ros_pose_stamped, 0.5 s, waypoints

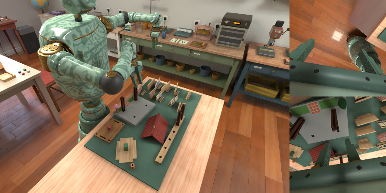R 388 -38 170, 29 -10 -95, 33 94 0, 36. L 378 482 194, 0 0 -100, 0 -100 0, 110. Base. Camera 619 -767 710, -19 74 -64, 97 26 1
right_pose: {position: {x: 0.3884, y: -0.0376, z: 0.1699}, orientation: {x: 0.164, y: 0.974, z: -0.024, w: 0.153}}
right_gripper: {position: 0.0362}
left_pose: {position: {x: 0.3780, y: 0.4816, z: 0.1936}, orientation: {x: -1.000, y: 0.000, z: -0.002, w: 0.000}}
left_gripper: {position: 0.1100}
base: {forward: 0.0000, left: 0.0000, turn_left: 0.000}

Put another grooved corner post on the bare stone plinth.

right_pose: {position: {x: 0.5647, y: -0.1187, z: 0.1756}, orientation: {x: 0.097, y: 0.983, z: -0.017, w: 0.156}}
left_pose: {position: {x: 0.3783, y: 0.4812, z: 0.1932}, orientation: {x: -1.000, y: 0.000, z: -0.002, w: 0.000}}
base: {forward: 0.0001, left: 0.0000, turn_left: 0.000}
